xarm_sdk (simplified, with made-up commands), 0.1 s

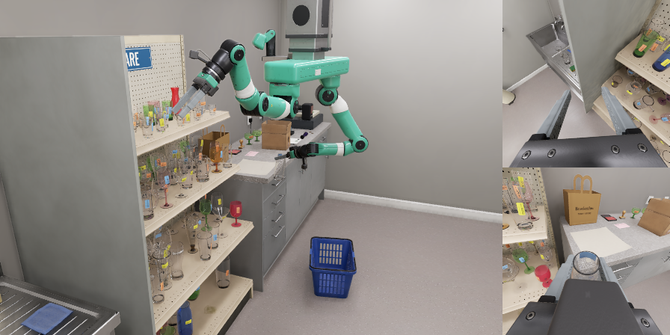R 270 -206 400, 91 -17 -38, -18 -98 0, 46. L 0 797 845, 36 63 -69, 89 -46 4, 60. Base. Camera -875 1626 1062, 56 -76 -32, -81 -59 -1
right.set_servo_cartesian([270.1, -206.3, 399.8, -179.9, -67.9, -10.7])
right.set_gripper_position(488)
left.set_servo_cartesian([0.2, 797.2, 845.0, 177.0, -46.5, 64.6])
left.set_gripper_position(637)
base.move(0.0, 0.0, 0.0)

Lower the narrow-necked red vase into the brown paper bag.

right.set_servo_cartesian([270.2, -206.0, 400.4, -179.8, -67.9, -10.8])
right.set_gripper_position(382)
left.set_servo_cartesian([0.2, 797.4, 845.3, 176.9, -46.5, 64.6])
base.move(-3.2, -31.8, -1.5)
